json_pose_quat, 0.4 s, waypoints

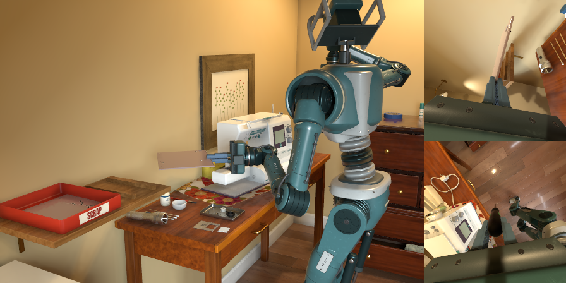R 213 -450 1184, 0 0 -100, -97 24 0, 25. L 398 279 1008, 77 64 0, 1 -1 -100, 3. Base. Camera -424 1490 1382, 54 -81 -21, -83 -55 -2
{"right": {"position": [0.213, -0.450, 1.184], "rotation": [0.003, 0.618, -0.786, 0.000], "gripper": 0.025}, "left": {"position": [0.398, 0.279, 1.008], "rotation": [0.639, -0.641, 0.297, -0.305], "gripper": 0.003}, "base": [0.000, 0.000, 0.000]}

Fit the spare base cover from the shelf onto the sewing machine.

{"right": {"position": [0.213, -0.450, 1.185], "gripper": 0.000}, "left": {"rotation": [0.640, -0.640, 0.297, -0.305], "gripper": 0.000}, "base": [0.004, 0.002, -0.003]}
